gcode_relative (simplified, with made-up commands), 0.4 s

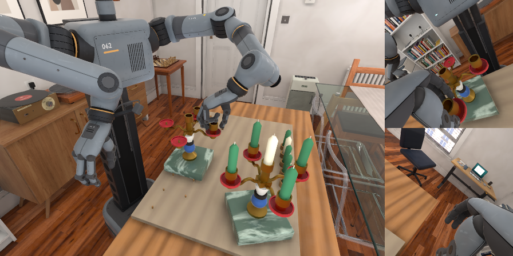R 418 -300 179, 0 0 -100, 37 -93 0, 49, tips 16 14 123, 27 80 125, 6 80 124, -13 40 67. L 526 45 214, 1 1 -100, 80 60 1, 33, tips 16 -22 124, 26 -71 125, 6 -71 124, -13 -40 67. Base. Camera 869 -441 567, -57 63 -53, 75 67 -1

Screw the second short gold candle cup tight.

T1 G91 G1 X0.0 Y0.0 Z0.0 A0.0 B0.0 C0.0 S49.5
T2 G91 G1 X-0.1 Y-0.2 Z0.9 A-0.2 B0.1 C45.8 S32.5
